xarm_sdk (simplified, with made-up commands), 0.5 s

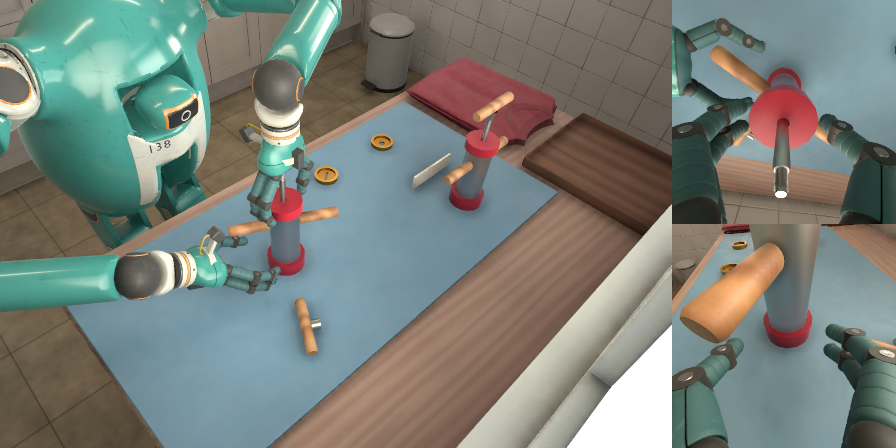R 446 -104 924, 25 84 -48, 96 -28 0, 87, tips 0 -53 146, 12 51 146, -12 51 146. L 471 -44 1040, 0 0 -100, 5 100 0, 77, tips 0 47 145, 12 -47 147, -12 -47 146. Base. Camera 893 -536 1683, -36 57 -73, 82 57 4
right.set_servo_cartesian([446.0, -104.4, 923.5, 179.9, -61.5, 73.9])
right.set_gripper_position(585)
right.move_thumb(0.0, -52.6, 145.6)
right.move_index(11.5, 51.2, 146.3)
right.move_middle(-11.5, 51.3, 146.4)
left.set_servo_cartesian([471.3, -43.6, 1039.9, -179.9, 0.3, 177.3])
left.set_gripper_position(518)
left.move_thumb(0.0, 47.4, 145.0)
left.move_index(11.5, -46.5, 146.6)
left.move_middle(-11.5, -46.6, 146.3)
base.move(0.0, 0.0, 0.0)

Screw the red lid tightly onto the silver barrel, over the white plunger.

right.set_servo_cartesian([446.1, -104.3, 923.6, 179.8, -61.4, 73.9])
right.set_gripper_position(587)
right.move_thumb(0.0, -52.8, 145.6)
right.move_index(11.5, 51.5, 146.2)
right.move_middle(-11.5, 51.6, 146.4)
left.set_servo_cartesian([471.6, -43.5, 1039.7, -179.5, 0.1, 188.2])
left.set_gripper_position(398)
left.move_thumb(0.0, 36.4, 145.0)
left.move_index(11.5, -36.5, 146.6)
left.move_middle(-11.5, -36.1, 146.3)
base.move(-0.2, 0.0, 0.0)
